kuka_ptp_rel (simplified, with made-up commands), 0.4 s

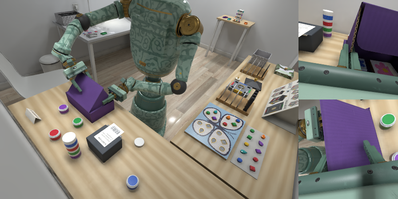R joints 80 26 -89 65 140 -73 -40, 544 -57 943, -12 65 -75, 99 0 -16, 70. L joints 35 20 -78 91 -33 -83 122, 524 65 896, 100 0 -6, 0 -100 -2, 2. Torso joints 364. Base. Camera 885 620 1496, -61 -43 -66, -65 76 10

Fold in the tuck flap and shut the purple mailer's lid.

R: PTP_REL {A1 -0.01, A2 -0.05, A3 0.03, A4 0.01, A5 -0.35, A6 0.22, A7 -0.12}
R: GRIP(64.4)
L: PTP_REL {A1 -0.03, A2 0.05, A3 0.01, A4 0.13, A5 -0.01, A6 -0.07, A7 -0.02}
L: GRIP(0.0)
